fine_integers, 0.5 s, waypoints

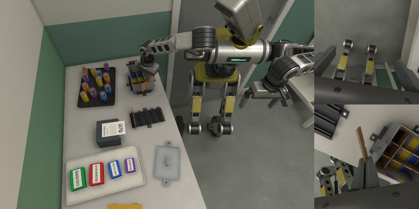R 122 -455 147, 0 0 -100, -57 -82 0, 1. L 403 -7 300, 0 0 -100, 0 -100 0, 110. Base. Camera 852 -421 934, -58 1 -81, 0 100 1
12222,-45533,14733,-29982,9346,-61,132,40344,-690,29959,31404,-8,-5,11000,0,0,0

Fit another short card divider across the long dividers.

2294,-50227,14652,-25374,18545,103,32,40342,-693,29962,31414,-8,-3,11000,2,-1,-3
